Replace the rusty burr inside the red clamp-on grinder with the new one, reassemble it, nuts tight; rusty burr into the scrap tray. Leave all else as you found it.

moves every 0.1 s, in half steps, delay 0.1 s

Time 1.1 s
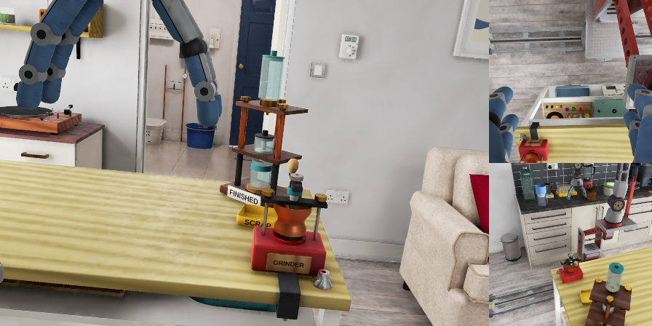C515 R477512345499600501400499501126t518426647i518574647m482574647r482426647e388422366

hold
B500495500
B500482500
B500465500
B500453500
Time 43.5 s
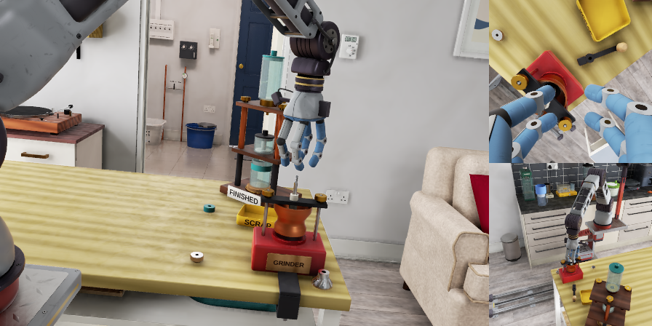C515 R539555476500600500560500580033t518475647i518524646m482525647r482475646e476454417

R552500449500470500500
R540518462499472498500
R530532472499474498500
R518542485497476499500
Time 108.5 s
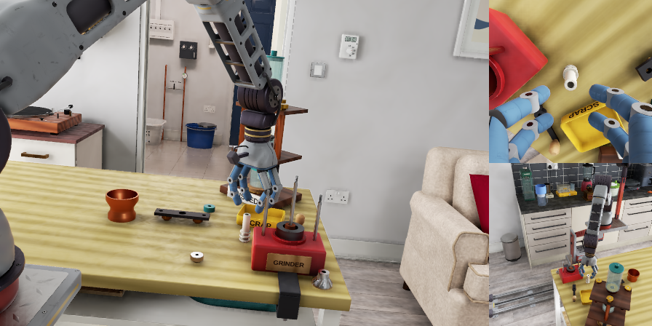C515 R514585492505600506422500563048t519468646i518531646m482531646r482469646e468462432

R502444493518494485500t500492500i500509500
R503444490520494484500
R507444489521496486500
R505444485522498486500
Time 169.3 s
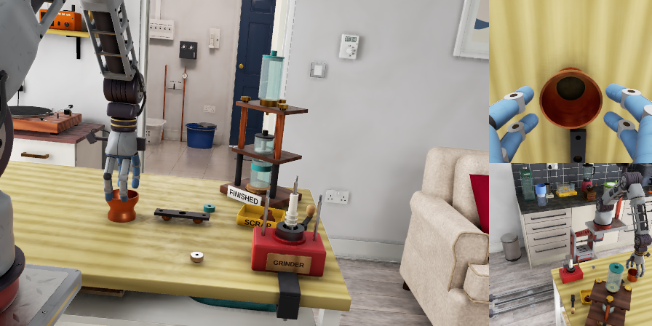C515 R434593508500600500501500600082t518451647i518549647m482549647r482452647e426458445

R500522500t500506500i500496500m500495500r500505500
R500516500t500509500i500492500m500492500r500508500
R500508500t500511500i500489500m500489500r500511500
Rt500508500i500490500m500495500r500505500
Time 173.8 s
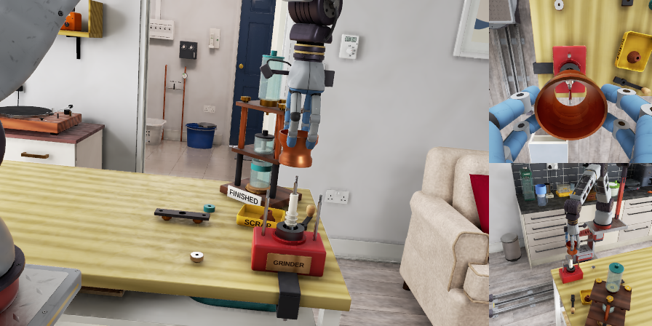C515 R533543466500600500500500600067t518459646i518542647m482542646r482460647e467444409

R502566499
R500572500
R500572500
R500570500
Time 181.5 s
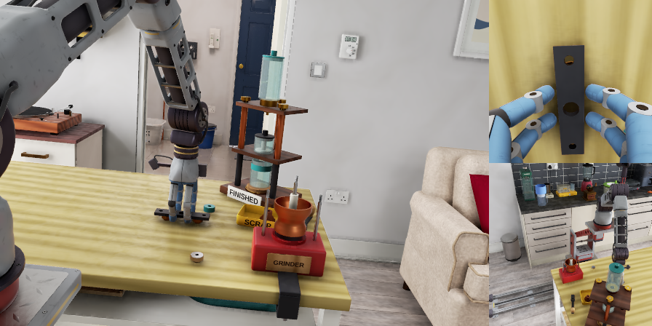C515 R471606510500600500504500600034t519475646i518525646m482526647r482475646e449472450

Rt500504500i500495500m500495500r500505500
Rt500508500i500492500m500491500
Rt500506500i500495500m500495500r500505500
Rt500499500i500501500m500499500r500501500
Rt500505498i500491497m500492497r500509497
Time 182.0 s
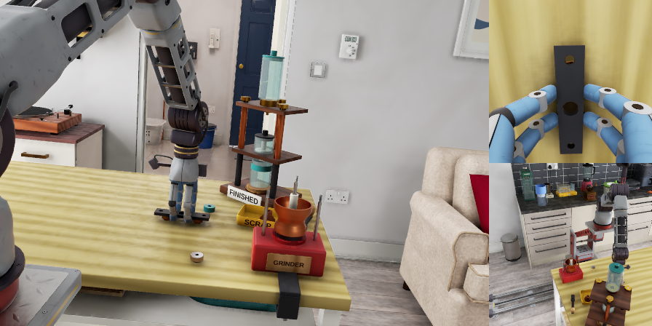C515 R471606510500600500504500600028t519478647i518522647m482522647r482478647e449472450

Rt500511495i500482493m500483493r500518493
Rt500516494i500476490m500476490r500524490
hold
Ri500478491r500522491
hold
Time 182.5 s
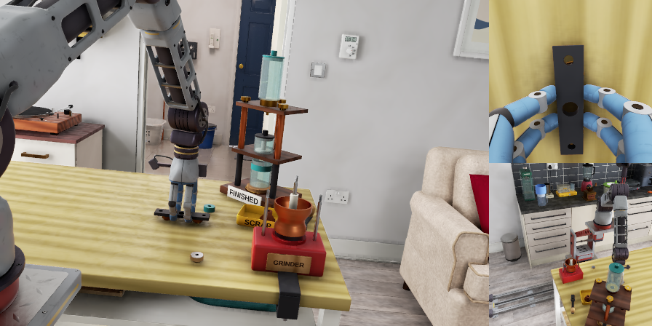C515 R471606510500600500504500600024t519480646i518520646m482520646r482480646e449472450

hold
R500490500
R500476500
R502456499
R506440498
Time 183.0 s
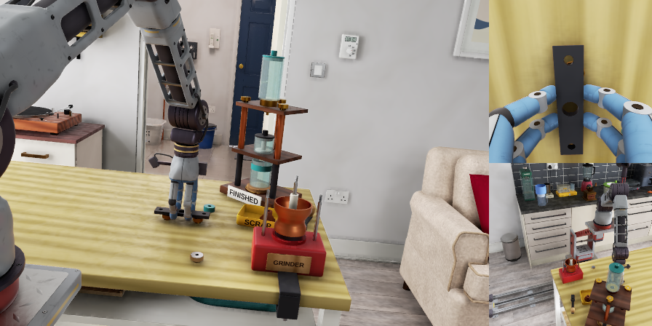C515 R471604510500600500504500600024t519480646i518520646m482520646r482480646e449470450

R512428491
R520424484
R530426477
R539430473
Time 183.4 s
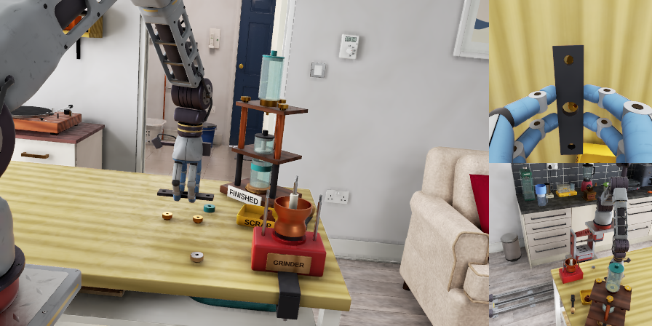C515 R474588507500600500504500600024t519480646i518520646m482520646r482480646e448460441

R548440468500498500500
R556448461
R559458457
R561462457
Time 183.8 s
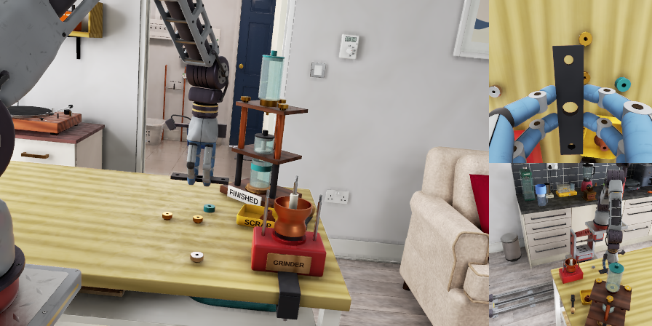C515 R485576500500600500503500600024t519480646i518520646m482520646r482480646e452453433

R564464458
R565464455499498498500
R565466455
R565466455
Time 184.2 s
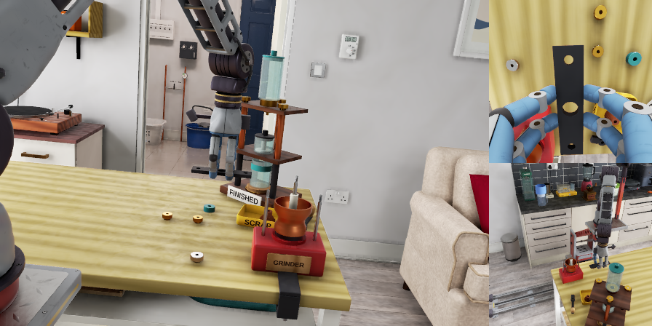C515 R497569491500600500502500600024t519480646i518520646m482520646r482480646e457449425

R563466456
R563464456
R563464456
R565466455
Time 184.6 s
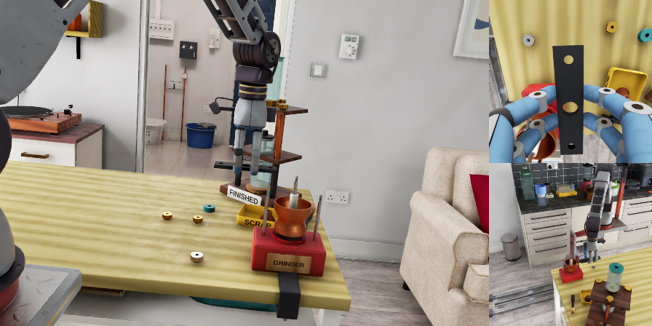C515 R511562482500600500502500600024t519480646i518520646m482520646r482480646e461447419

R563466456500498500500
R563466456
R558468460
R553474464
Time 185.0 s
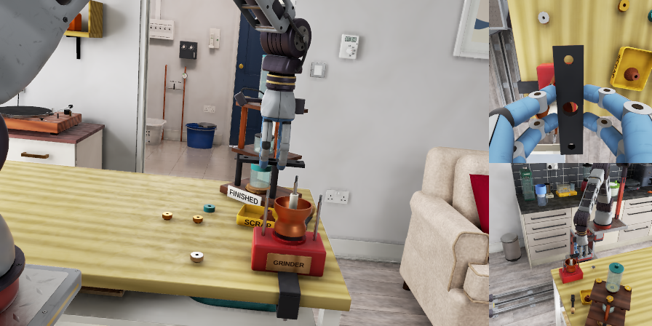C515 R524555473500600501501499600024t519479646i518520646m482520646r482480646e466445413

R543486472
R534500475
R522518486497498499500
R516532490
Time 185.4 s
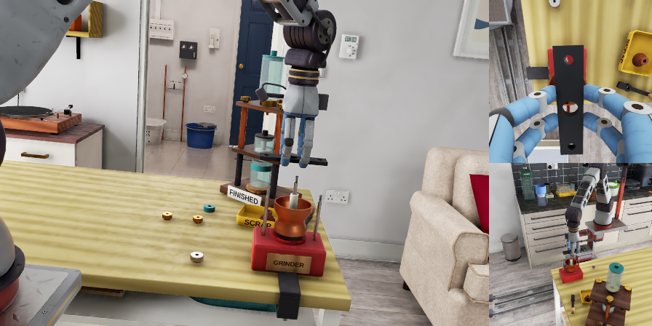C515 R532553467500600500501500600024t519480646i518520646m482520646r482480646e469447411

R508544497
R501546497
R500542500
R500532500
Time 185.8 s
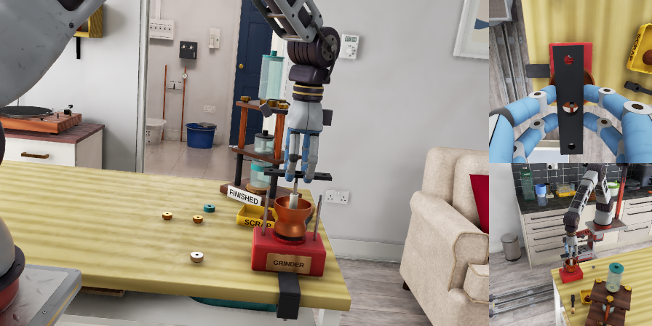C515 R534562466500600499500501600024t519480646i518520646m482520646r482480646e472450413

R500524500
R498514501
R500506500
hold
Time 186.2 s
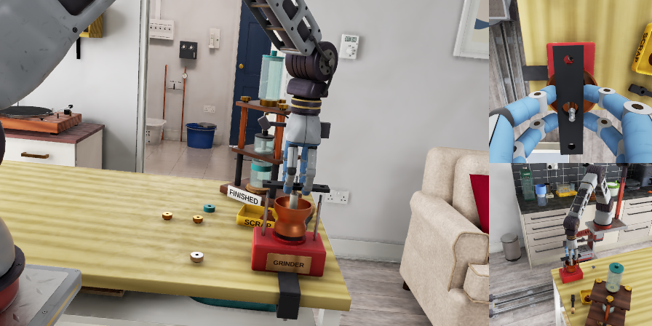C515 R533566466500600499500501600024t519480646i518520646m482520646r482480646e473451414

hold
hold
R501500502
R499502503502502499500
R499506503
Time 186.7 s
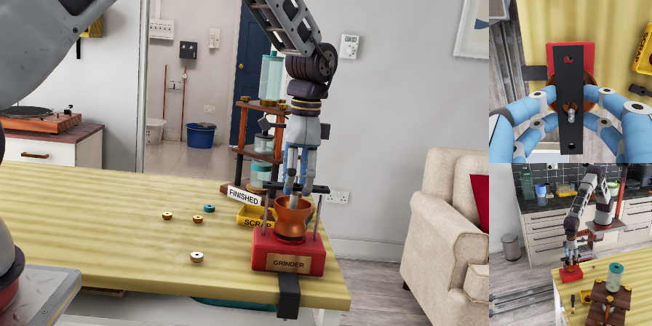C515 R534567467500600500501500600024t519480646i518520646m482520646r482480646e474451415

R498508501
R501512502
R500512500
R500510500
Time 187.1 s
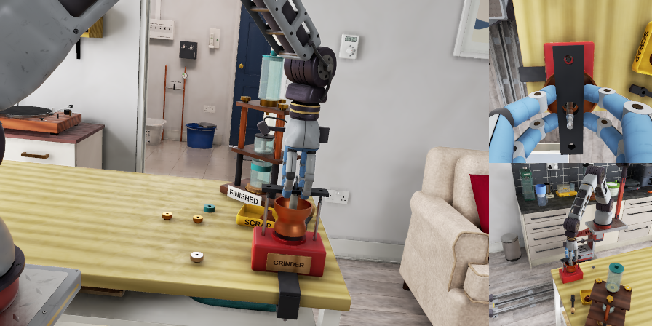C515 R534569467500600500501500600024t519480646i518520646m482520646r482480646e474452415

R500510500
R500510500
R500512500
R500510500
